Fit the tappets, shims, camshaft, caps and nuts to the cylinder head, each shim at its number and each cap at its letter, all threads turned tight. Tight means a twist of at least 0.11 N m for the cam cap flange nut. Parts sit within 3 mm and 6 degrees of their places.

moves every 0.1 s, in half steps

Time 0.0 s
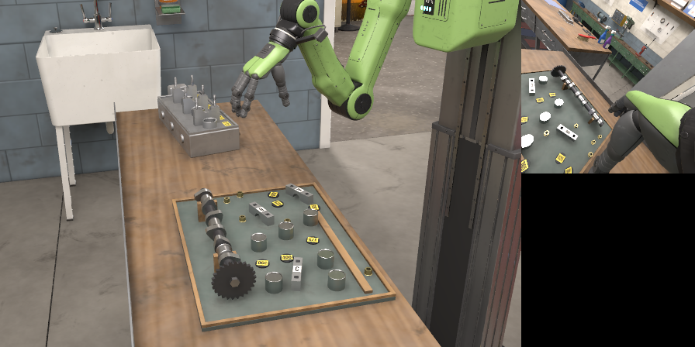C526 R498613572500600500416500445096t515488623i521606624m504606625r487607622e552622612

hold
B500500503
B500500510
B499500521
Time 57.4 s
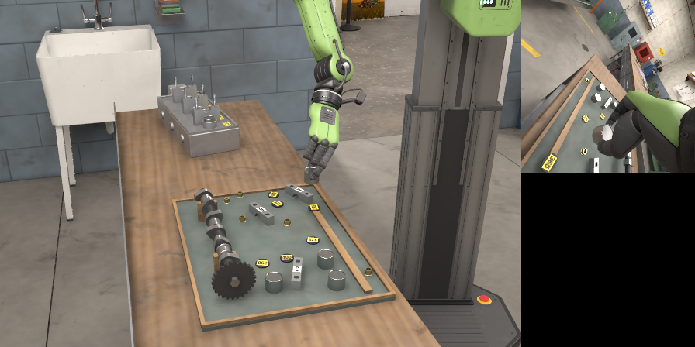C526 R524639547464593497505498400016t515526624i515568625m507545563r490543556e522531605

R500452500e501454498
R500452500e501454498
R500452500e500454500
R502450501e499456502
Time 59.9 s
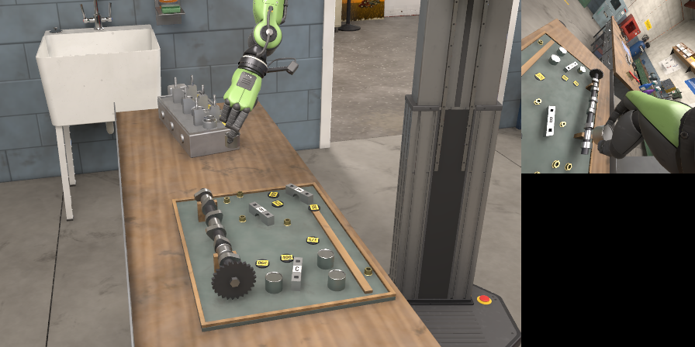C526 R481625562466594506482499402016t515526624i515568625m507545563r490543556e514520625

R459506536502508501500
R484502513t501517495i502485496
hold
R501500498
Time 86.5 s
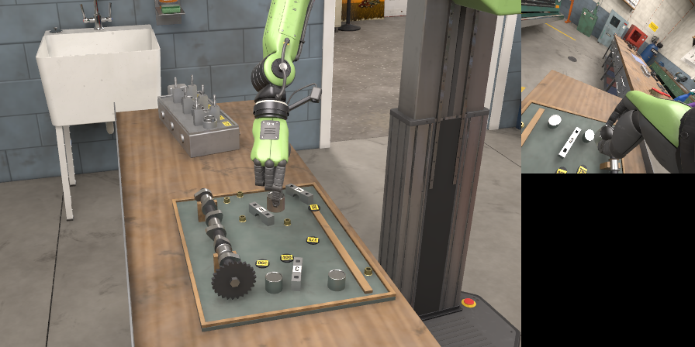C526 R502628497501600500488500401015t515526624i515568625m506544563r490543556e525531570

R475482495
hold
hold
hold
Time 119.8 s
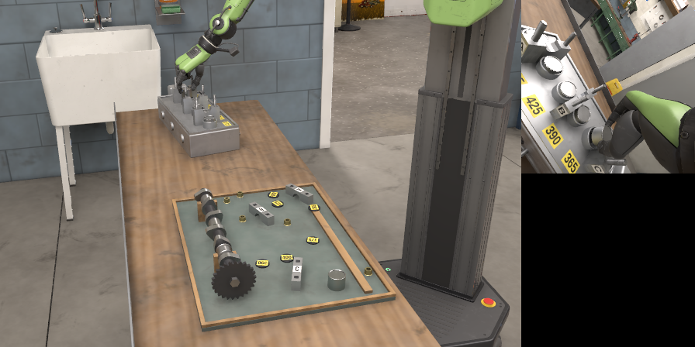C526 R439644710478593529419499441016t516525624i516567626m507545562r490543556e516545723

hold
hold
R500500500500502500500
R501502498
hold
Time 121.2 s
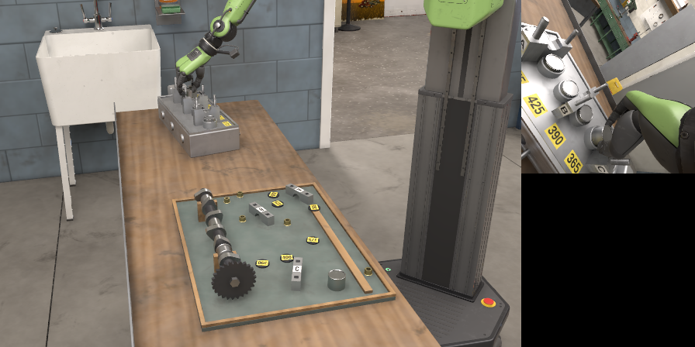C526 R439646710478593529419498442016t516525624i516567626m507545562r490543556e516546723

R500500500e500498500
hold
hold
Rt502518495i501485495
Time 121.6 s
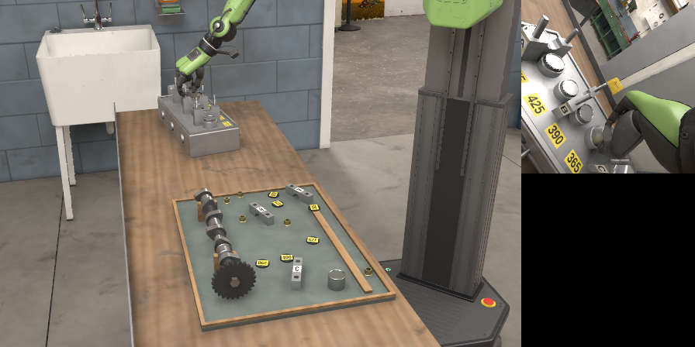C526 R439646710478593529419499442016t516525624i516567626m507545562r490543556e516546723

hold
R498496499
R498492499
R500488500
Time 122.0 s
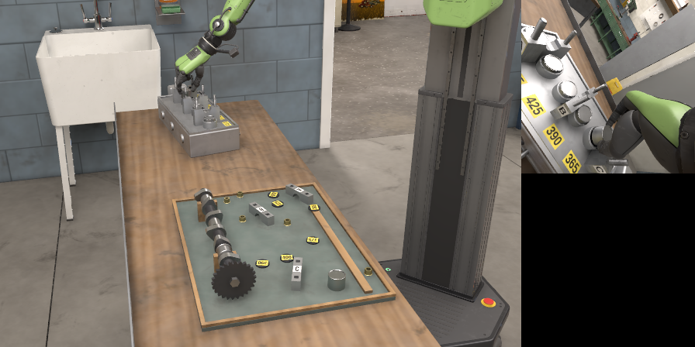C526 R439645710478593529419499442016t516526624i515567625m507545562r490543556e515545723

R503490500
hold
hold
hold
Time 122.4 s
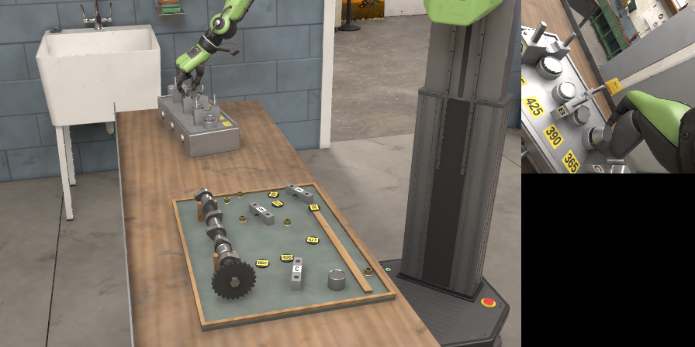C526 R439644710478593529419499442016t516526624i515567625m507545562r490543556e516544723

R500502500499506504500
R502504501498512506500
R502502501498510506500
R503500500
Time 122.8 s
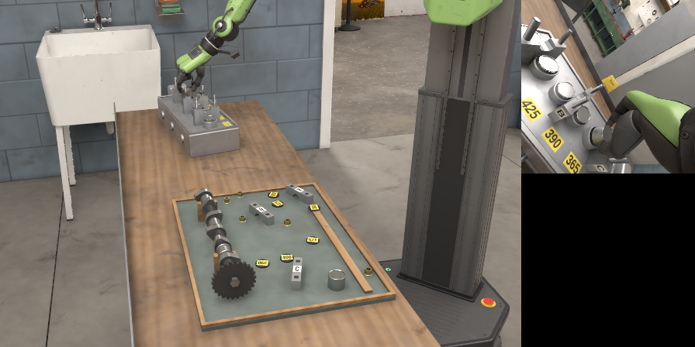C526 R439644710476593529415495447016t516526624i515567625m507545562r490543556e515544723

hold
R500500500
hold
Rt501517495
R500500500
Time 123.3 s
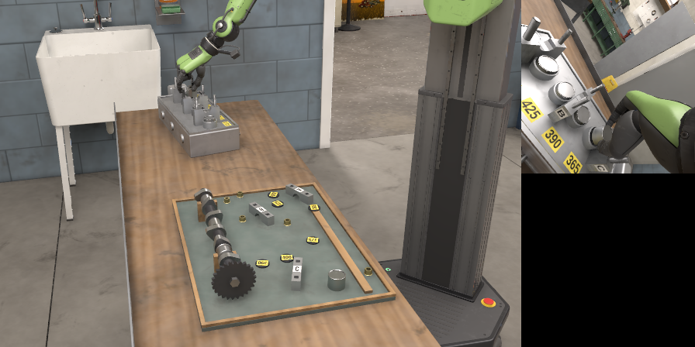C526 R439645710476593529415495447016t516526624i515567625m507545562r490543556e516544723

R500502500
R500504500
R500506500e500506500
R500506500t500517496i503483496e500508500
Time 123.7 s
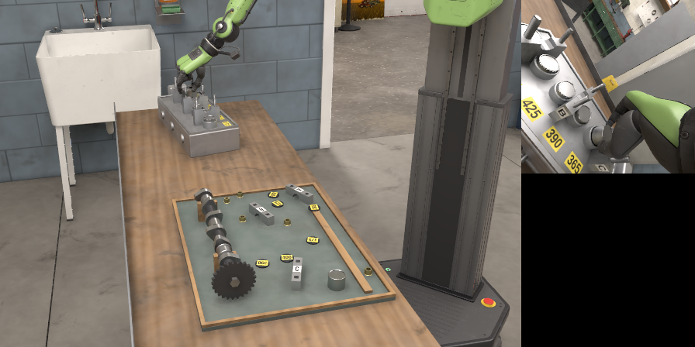C526 R439645710476593529415495447016t516526624i515568625m507545562r490543556e515545723

R500508500e500510500
R500510500e500510500
R499512502e500510500
R497500500e500498500
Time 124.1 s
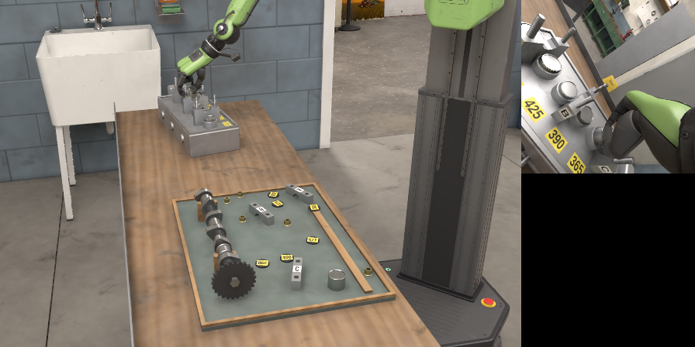C526 R440646709476593529415495447016t515525624i515566625m507545562r490543556e515547723

hold
hold
hold
Rt501518495i502486496
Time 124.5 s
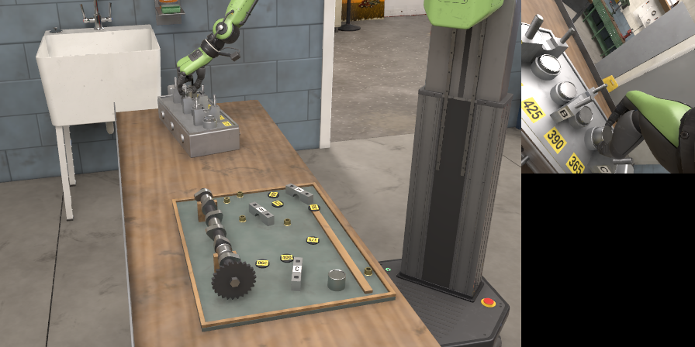C526 R439646709476593529415495447017t515525624i516566626m507545562r490543556e515546722

R499500502
R499494502
R499490502
R500490500
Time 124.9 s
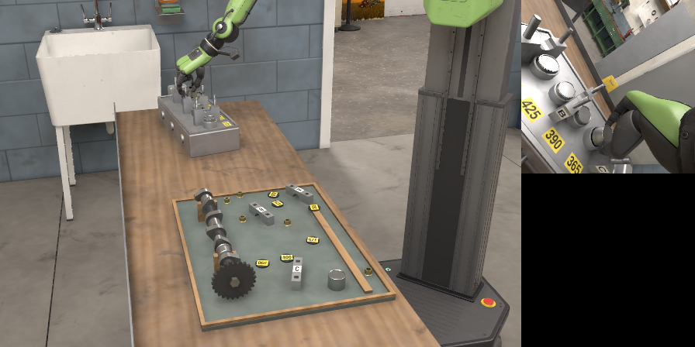C526 R439645710476593529415495447016t514525624i516567626m507545562r490543556e515545723

hold
hold
hold
Rt503518495
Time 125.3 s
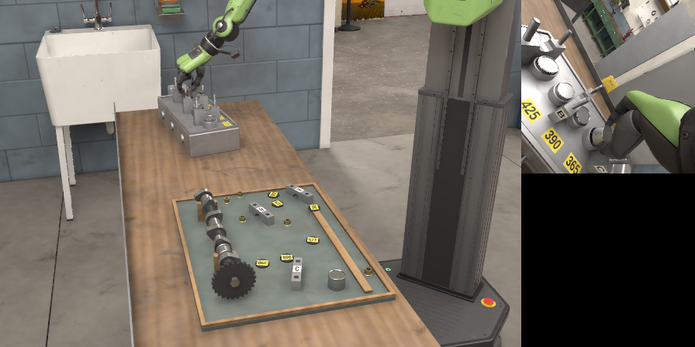C526 R439644710476593529415495447016t514525624i516567626m507545562r490543556e515544723

R500500500
R500500500497500497500
R502500501494502495500
R502500501494502495500
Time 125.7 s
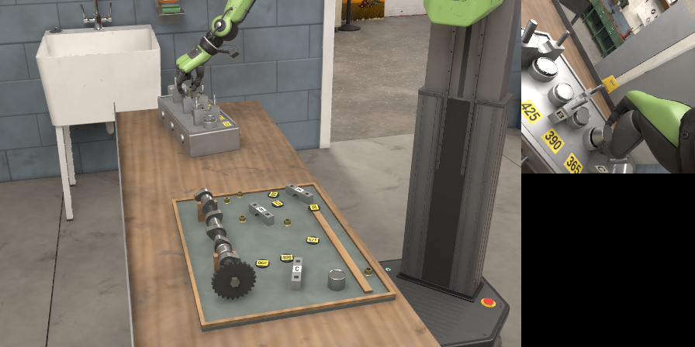C526 R439645710479594527415496448016t515525624i516567626m507545562r490543556e516545723

hold
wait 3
R500500500
R500502500
R500506500
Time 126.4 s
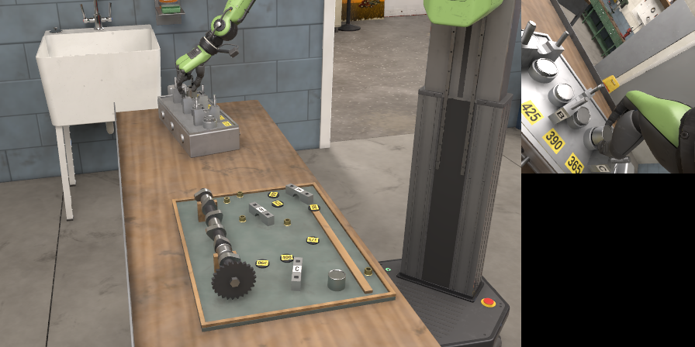C526 R439645710479594526415496448016t515525624i516567626m507545562r490543556e516545723

R500508500
R500508500
R500508500
R500508500
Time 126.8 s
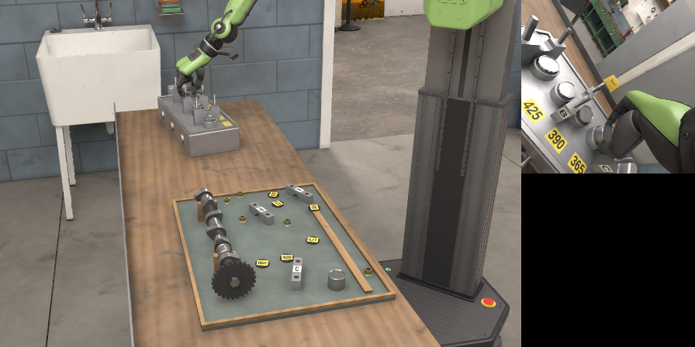C526 R439647710479594526415496448016t515525624i516567626m507545562r490543556e516547723

R500508500
R501508498
R501506498
R501506498
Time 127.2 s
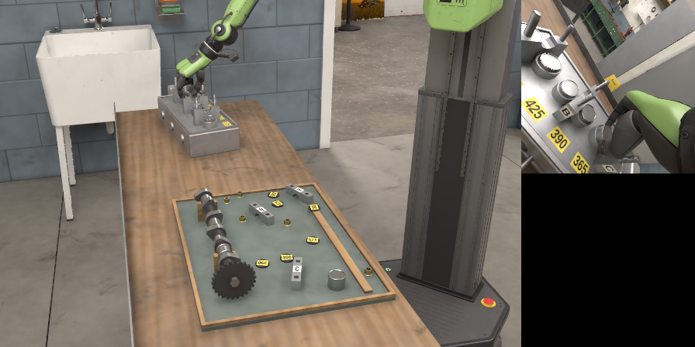C526 R439649710479594526415496448016t515525624i516567626m507545562r490543556e516549723

R500504500
hold
hold
hold
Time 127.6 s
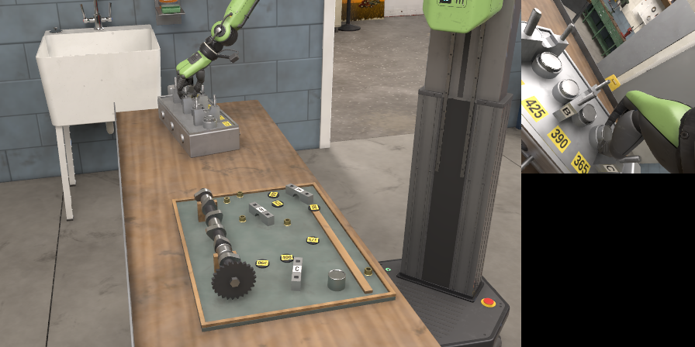C526 R439649710479594526415496448016t515525624i516567626m507545562r490543556e516549723

Rt502511498i501490498
Rt500502500i500498500
Rt500499500i500501500
Rt499497500i500502500
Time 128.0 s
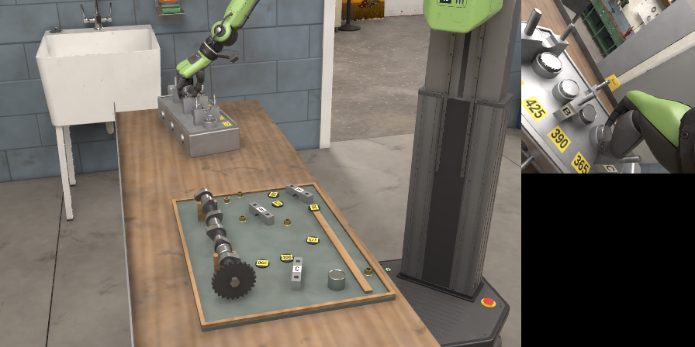C526 R439649710479594526415496448019t515524624i516569626m507545562r490543556e516549723

Rt500497500i500503500
Rt500495500i500506500m500499502r500499502
Rt500497500i500504499m500499505r500499505
Rm500499506r500499505
